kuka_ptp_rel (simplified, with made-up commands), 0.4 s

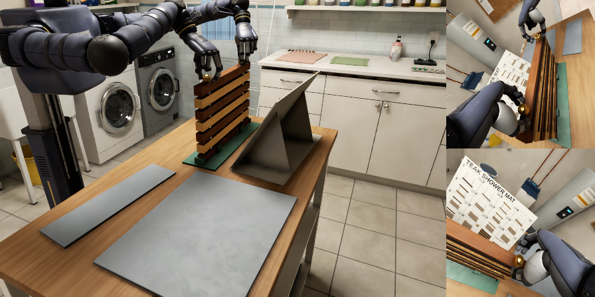R joints 89 20 -74 99 53 -109 88, 567 -57 294, 0 0 -100, 93 -36 0, 35, tips 15 21 124, 24 71 126, 6 72 125, -9 39 64, -22 40 57. L joints 92 40 -77 64 111 -77 -45, 645 213 294, 0 1 -100, -36 93 1, 35, tips 15 -22 124, 24 -71 125, 6 -72 125, -10 -39 64, -22 -39 58. Torso joints 756. Base. Camera 788 -1030 550, -16 87 -46, 99 17 -1

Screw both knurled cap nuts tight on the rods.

R: PTP_REL {A1 -1.74, A2 9.68, A3 2.93, A4 2.96, A5 9.21, A6 22.69, A7 -36.52}
R: GRIP(35.5)
R: SET_ring({ring_x -1.0, ring_y 0.9, ring_z 2.4})
R: SET_little({little_x 0.5, little_y -0.7, little_z 1.8})
L: PTP_REL {A1 5.68, A2 5.82, A3 -9.16, A4 18.18, A5 -22.30, A6 11.89, A7 53.20}
L: GRIP(35.4)
L: SET_ring({ring_x 0.1, ring_y -0.9, ring_z 1.5})
L: SET_little({little_x -0.1, little_y -0.1, little_z 1.1})
SET_torso({t1 -2.1})
